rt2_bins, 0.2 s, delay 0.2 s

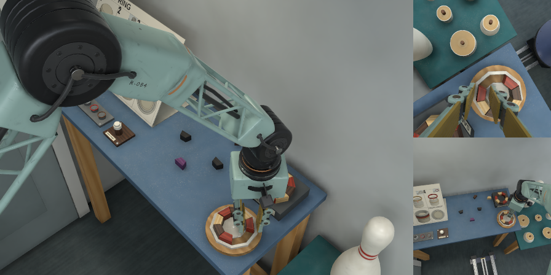R 780 -189 51, 0 0 -100, -77 64 1, 34. Base. Camera 279 -566 1069, 45 49 -75, 74 -68 0

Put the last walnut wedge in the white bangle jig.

0 139 141 139 126 129 151 205 128 128 128
